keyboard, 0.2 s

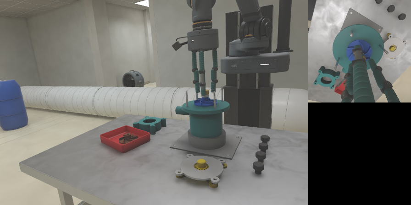R 166 139 706, 0 100 0, 62 0 -79, 48. Camera 1104, -2 23 97, 100 9 0

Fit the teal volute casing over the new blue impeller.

> r8 q1 z36
